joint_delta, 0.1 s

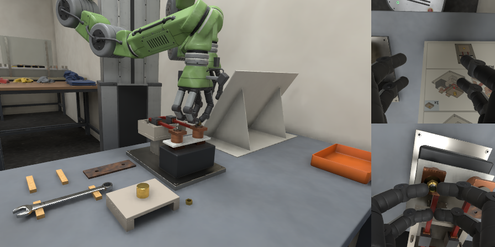R joints -32 -9 55 59 131 133 -132, 441 30 124, 0 0 -100, 44 -90 0, 8, tips 18 -12 129, 18 12 129, -18 8 128, -18 -8 128. L joints -6 -62 61 114 121 147 48, 259 179 169, 0 0 -100, -20 98 0, 71, tips 18 44 147, 18 -43 146, -18 -44 147, -18 44 146. Torso joints 821. Base. Camera 948 -262 271, -86 45 -25, 46 89 5

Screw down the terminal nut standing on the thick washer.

R496512480512495508608492t500502500i500495499m500497500r500503500 L501500501499500500499501t500500500i500500500m500500500r500500500 B500500500
